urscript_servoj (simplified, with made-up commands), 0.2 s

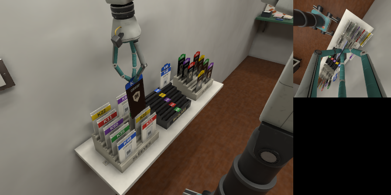R joints 99 12 -91 113 100 -94 101, 430 85 388, -1 -11 -99, 100 -1 -1, 0, tips 0 -7 199, 5 3 199, -4 3 199. Torso joints 479. Base. Camera 65 448 698, 51 -61 -60, -76 -65 0
servoj([1.7312, 0.2027, -1.5800, 1.9695, 1.7486, -1.6417, 1.7685])
rq_move(255)
set_thumb([0.000, -0.007, 0.199])
set_index([0.005, 0.003, 0.199])
set_middle([-0.004, 0.003, 0.199])
set_torso([0.479])
set_base([0.000, 0.000, 0.0000])

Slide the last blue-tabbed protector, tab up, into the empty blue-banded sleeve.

servoj([1.7001, 0.0484, -1.5962, 1.8630, 1.7139, -1.6180, 1.8135])
rq_move(241)
set_thumb([0.000, 0.005, 0.193])
set_index([-0.012, -0.007, 0.191])
set_middle([0.011, -0.006, 0.191])
